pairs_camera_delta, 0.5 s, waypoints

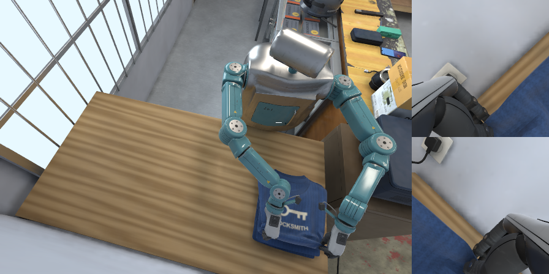R 249 392 876, -7 59 81, -23 78 -59, 2, tips 20 31 125, 22 50 126, 5 46 125. L 468 443 858, -7 58 81, 23 -78 58, 1, tips 13 -33 124, 21 -49 125, 3 -50 126. Base. Camera 1045, 4 -49 -87

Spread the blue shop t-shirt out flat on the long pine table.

R: position x=+12 y=-61 z=-20 rotation rx=+3.6 ry=+1.0 rz=-0.4 grip=-2 thumb thumb_x=+0 thumb_y=+41 thumb_z=-20 index index_x=-5 index_y=-28 index_z=-16 middle middle_x=+1 middle_y=-13 middle_z=-9 | L: position x=+14 y=-61 z=-20 rotation rx=+3.6 ry=+0.6 rz=-0.3 grip=-1 thumb thumb_x=+7 thumb_y=-41 thumb_z=-21 index index_x=-4 index_y=+27 index_z=-15 middle middle_x=+2 middle_y=+14 middle_z=-8
